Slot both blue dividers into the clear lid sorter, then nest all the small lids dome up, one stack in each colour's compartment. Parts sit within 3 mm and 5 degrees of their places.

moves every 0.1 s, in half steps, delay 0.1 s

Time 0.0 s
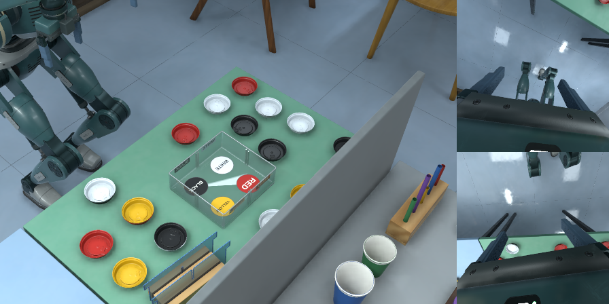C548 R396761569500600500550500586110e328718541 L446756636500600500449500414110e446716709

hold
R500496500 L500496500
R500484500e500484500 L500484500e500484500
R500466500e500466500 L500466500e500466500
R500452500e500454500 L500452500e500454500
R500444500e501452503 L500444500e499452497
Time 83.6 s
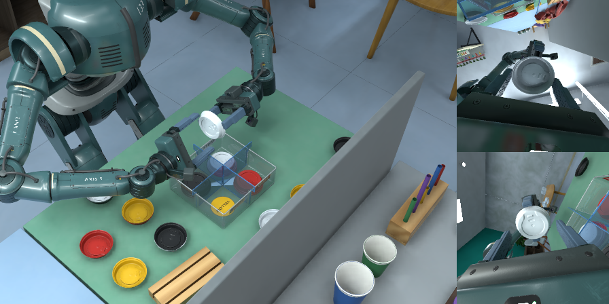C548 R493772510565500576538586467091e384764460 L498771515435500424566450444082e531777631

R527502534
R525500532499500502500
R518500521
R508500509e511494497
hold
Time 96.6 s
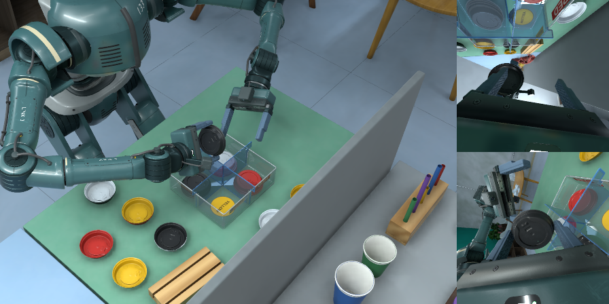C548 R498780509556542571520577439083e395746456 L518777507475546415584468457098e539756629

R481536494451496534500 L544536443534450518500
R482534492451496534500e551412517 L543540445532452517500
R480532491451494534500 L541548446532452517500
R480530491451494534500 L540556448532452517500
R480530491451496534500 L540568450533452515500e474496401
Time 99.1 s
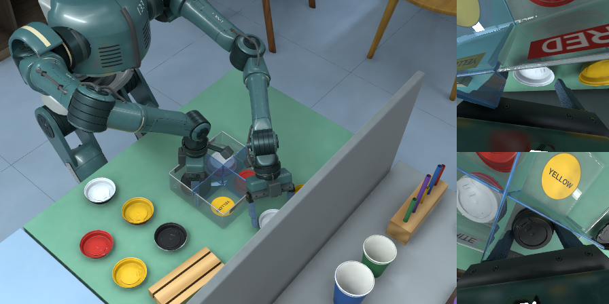C548 R487819505500600500501500400083e435721473 L541819474517587454594500534095e521760572

L501502498
R500502500
L500500500
R500500500500500500503 L500500500500500500486
R500500500
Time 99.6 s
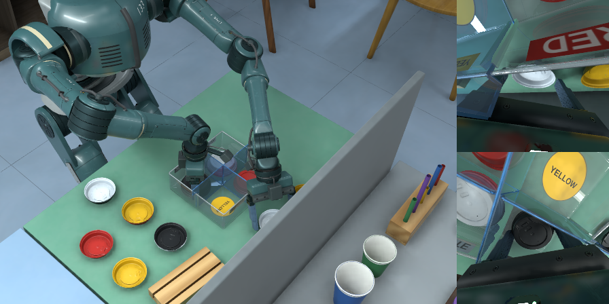C548 R487822505500600500501500400083e435724472 L541820473516587454594500534095e520760571

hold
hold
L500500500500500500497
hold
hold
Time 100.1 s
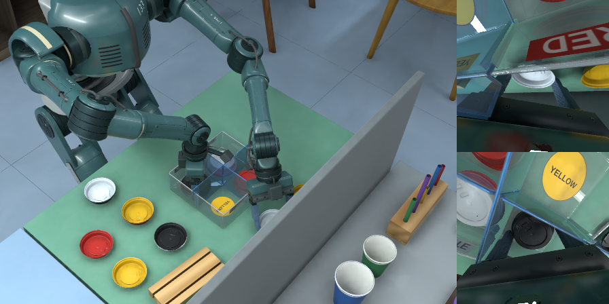C548 R487822505500600500501500400086e435724472 L542820473516587454594500534082e520760571

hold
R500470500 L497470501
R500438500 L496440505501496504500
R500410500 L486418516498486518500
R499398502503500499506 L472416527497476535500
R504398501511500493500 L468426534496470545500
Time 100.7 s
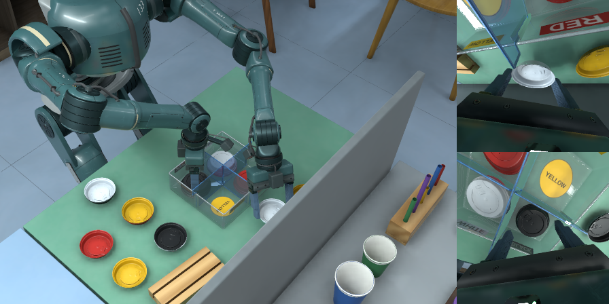C548 R487808505500600500501500400086e432718472 L539807475512588454591508540082e524756574

R506412502521502486500 L463442536497466547500
R513440500535504478500 L463456536498466550500
R516462501544504470500 L461462536498466550500
R518476502549506468500e424550456 L463464536496466549500
R518476502549506466500e428556464 L463466536496466549500
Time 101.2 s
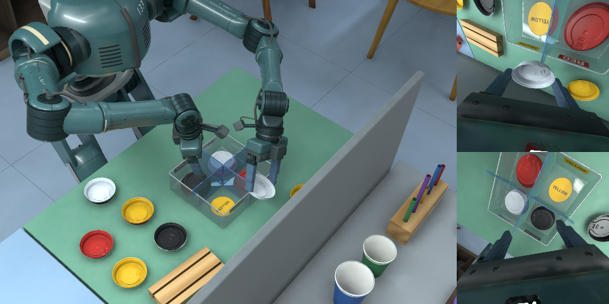C548 R490791506519595526501526404092e416716464 L530794485488586451564544563082e531754585

R520474502549506466500 L465468535496466549500
R519474500549506466500 L463470534496466549500
R520472498549506466500 L464468532497466547500
R518470497549506466500 L465468535498466550500
R515468499549506466500 L466468533496468549500
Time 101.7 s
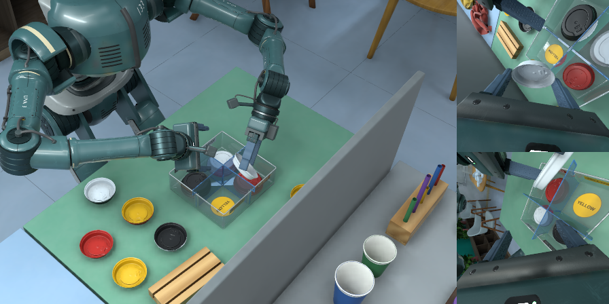C548 R495783506546565561510564424092e399734457 L520785494469575441518565574082e535759598

R516468497549506466500 L466470533496468549500
R516468495547506465500 L466470533496466549500
R515468494547504465500 L468470534496466549500
R511470493545504466500 L470470534497466547500
R509472492539504471500 L470470534497468547500
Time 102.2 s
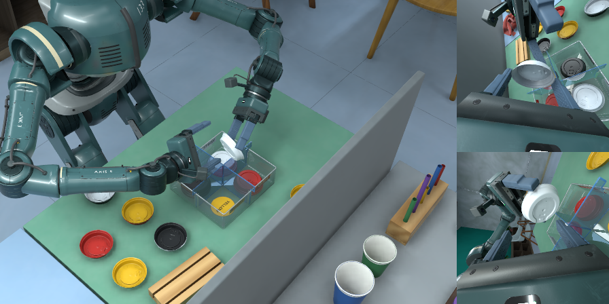C548 R499775505562518576530585456092e391755457 L511777502460556427466564569082e537766613

R506482496525504483500 L471472530498470546500
L477476526498474539500
L486484516498484525500e498500531
hold
L498500499499500502500
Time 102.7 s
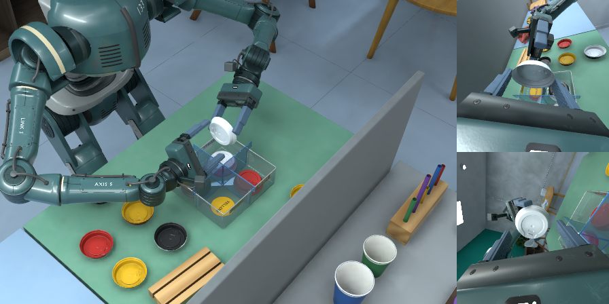C548 R500772504565500576538587468092e390764460 L506771509462542418434550556082e536768626

hold
R501500503
R511500512
R522500524
R527500532
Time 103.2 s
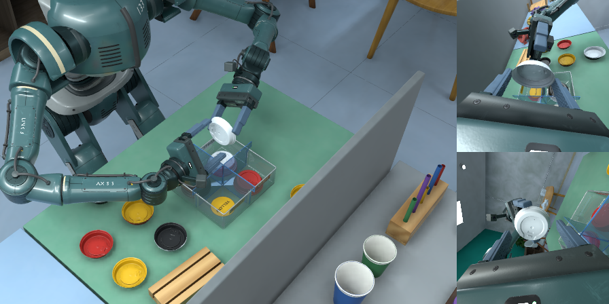C548 R501772506565500576538587468092e391765460 L506771509462542418434550556082e536768626

R527500534
R518500523
hold
R502500501
R500500500500500500490
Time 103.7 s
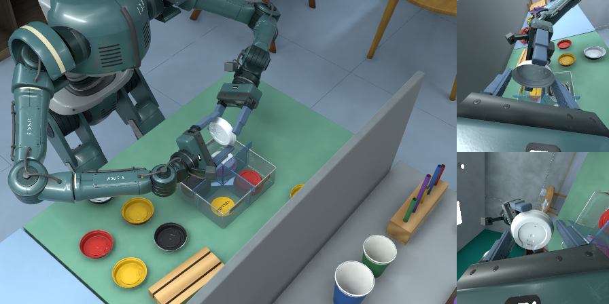C548 R506772511565500576538587468092e396766461 L506771509462542418434550556082e536768626

hold
hold
R500500500500500500497
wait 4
L500500500500500500512
hold
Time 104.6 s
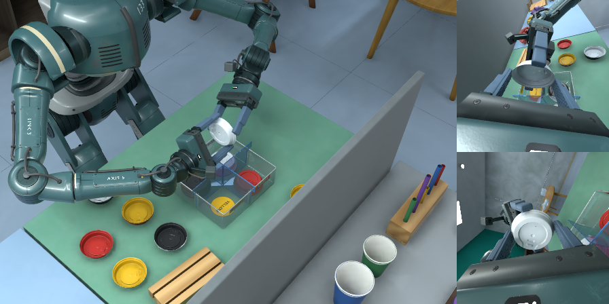C548 R506771511565500576538587468082e396766461 L506771509462542418434550556082e536768626

hold
hold
R495504496494500504500 L511502510501500498500
R486512491484498511500 L532504530501502496500
R487522496470496520500e498436480 L549514535503510484504
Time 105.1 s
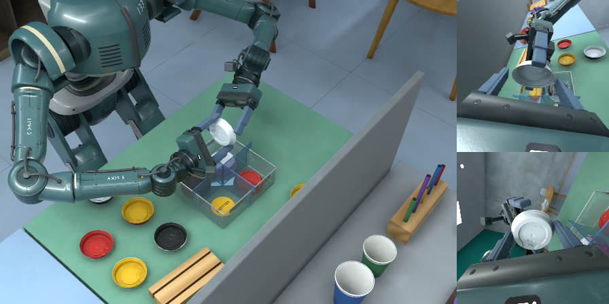C548 R505772511565502576537587467082e396765460 L506771509462542418434550556094e536768626

R494532513459494529500e517416480 L560530522508522469500
R503536524453494533500e540400486 L560538503511532459500
R506536527451494534500 L554542490511534453500
R504536525451494534500 L549542485511534453500
R503536524451494534500 L550542483512534451500
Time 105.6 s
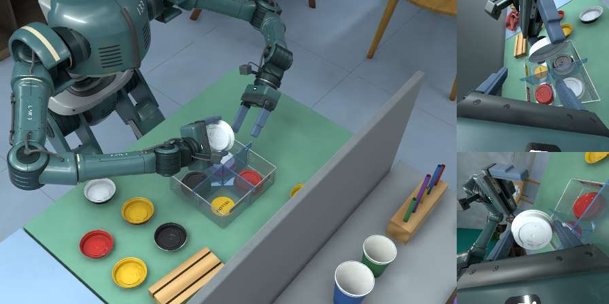C548 R504780514556543571519577439082e402744457 L520779513460558429462560571098e537765625

R503536522451496534500 L550544483512534451500
R503532522451496534500 L552544483512534451500
R502530520453496535500 L552540483511534453500
R500530519453494535500 L552540482509534453500
R500530519451494534500 L552540482509532453500
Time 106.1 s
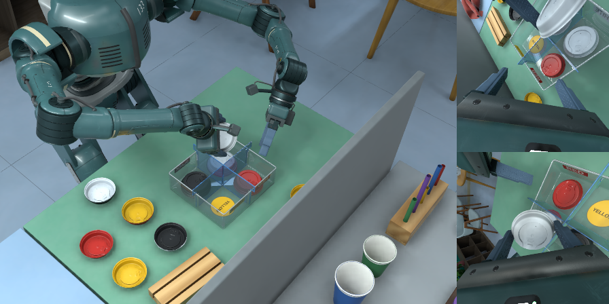C548 R505789520533583545504547412082e422717466 L534790509470580448512557581098e538760610

R501528522451494532500 L554540482511532453500
R501526522454496531500 L554538482512534451500
R500522519458496530500 L555538480512534451500
R500514513469496523500 L555536480509534453500
R498506506484498511500 L555534480509534453500
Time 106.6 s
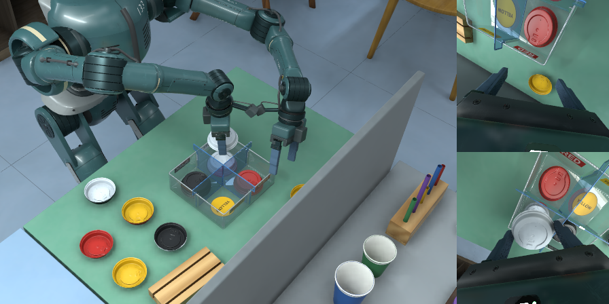C548 R505796524505600507501507400082e444706489 L548800504494593463557534575098e536756598

R499502502 L552534482511532455500
L549530480510530457500
L536522487506522468500
L517510493503510484500
hold
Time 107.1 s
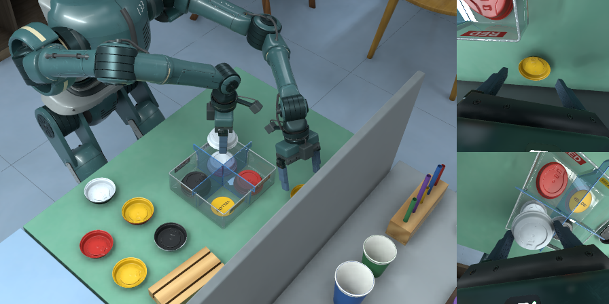C548 R505797525500600499501499400082e448706494 L560808500520593469582502557098e534755590

L500500500
hold
hold
R499510497 L501504498500500500497
R499522496e506506502 L501510496
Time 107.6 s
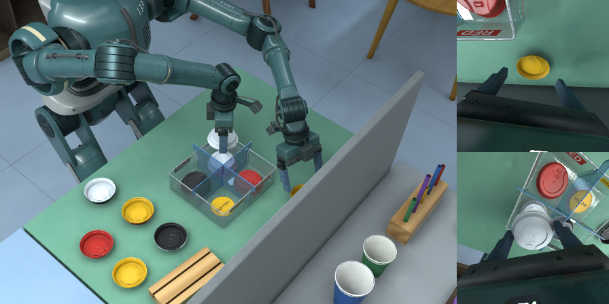C548 R505797525500600500501500400082e448706494 L561808499521593469582500557098e533755590

R499542496e512516502 L504514495
R501558498e518528504 L506518494
R500572500 L508528490
R503574499e520550498 L509540486
R503564499e514552490 L509540486
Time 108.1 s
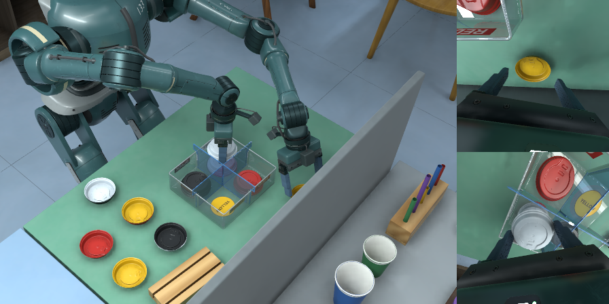C548 R505809524499600500501500400082e451711495 L562812498521593469582500557095e532756587

R500552500e509544490 L508534488
R500532500e506530494 L504520493
R500518500e502518494
Re500512494 L500502500
hold
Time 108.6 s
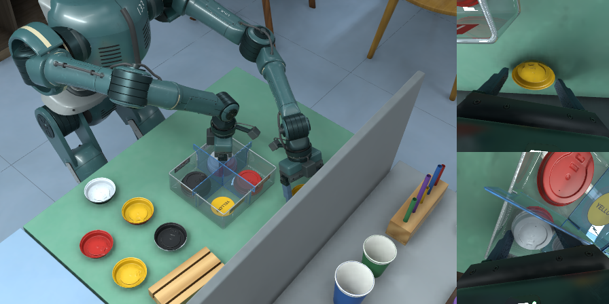C548 R505821524500600500501500400082e454721493 L564820495521593469582500557095e529759583

hold
R500500500500500500503 L500500500500500500486
hold
hold
hold
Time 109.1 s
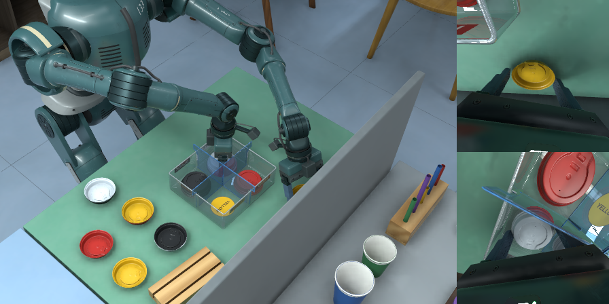C548 R505821524500600500501500400085e453722492 L564820495521593469582500557084e529759583

L500500500500500500497
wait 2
R500472500 L497470501499498502500
R500440500 L493440502498496506500
R500410500 L472424508495486522500
R498400499503500499506 L449432515492476537500
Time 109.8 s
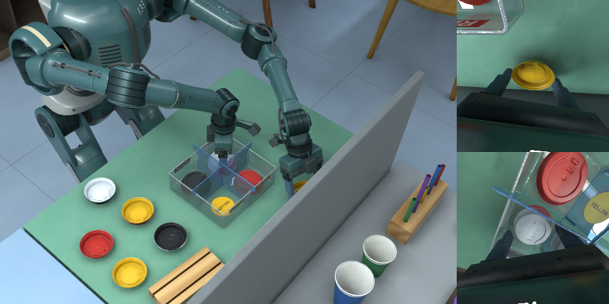C548 R505815524500600500501500400085e452718492 L563814496520593469582501558082e530757584

R497402495513502494500 L437444517491470547500
R497416491524502485500e439464450 L431456517489468551500
R495442484535504476500 L429464517489468553500
R494464479544506470500 L431464517489468553500
R493476477549506468500 L431462517491468554500
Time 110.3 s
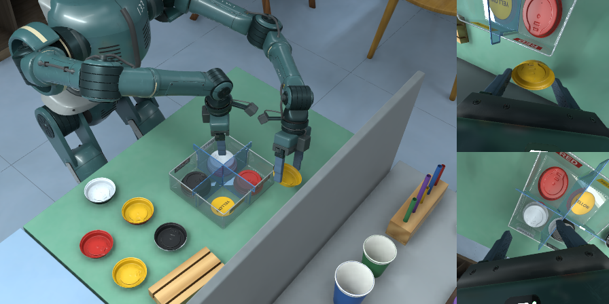C548 R504793523510598515501515401091e438708482 L547800500492592462557536574082e535756593

R493476477549506466500 L432460515491468552500
R495474477547506465500 L434460516489470551500
R492474479547504465500 L436460517489470551500
R493472477549504468500 L436460515489468553500
R491472476549506468500 L434458514489468553500
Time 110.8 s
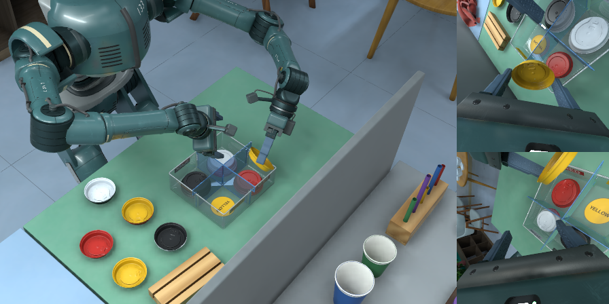C548 R503786517539576552507554416091e414725461 L530789504465577447512560579082e536762605

R492470474549506466500 L436456515489470551500
R490468473549506466500 L438456515489470551500
R490468472549506466500 L440456516489468551500
R489468471547506465500 L442456515489468551500
R488470473544504468500 L447458514490472549500
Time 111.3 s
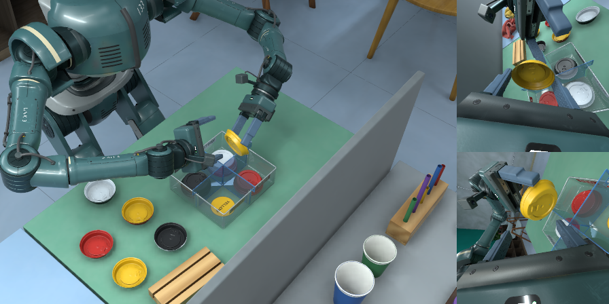C548 R500777510559532574523581446091e395751457 L513778508453551428461561569082e535770620

R491472476539504473500 L452464512491478541500
R496482486525502483500 L472480508494486525500
L491492503
R500498500
hold
